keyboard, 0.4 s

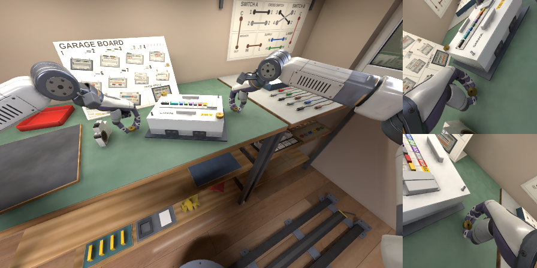R 155 306 522, 0 100 0, -47 0 88, 18, tips 15 30 124, 24 64 125, 6 63 125, -10 40 61, -21 40 55. L -257 306 385, 0 100 0, -58 0 -82, 18, tips 15 -29 124, 24 -62 125, 6 -62 125, -9 -40 60, -21 -40 55. Base. Head -2 41. Camera 337, 0 66 75, 100 0 0

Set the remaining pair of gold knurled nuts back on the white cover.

R> a3 r63 q24 x15 thumb -1 1 0 ring 0 1 -3 little -1 1 -3 L> d1 r56 q23 x15 ring -1 -1 -2 little -1 -1 -3
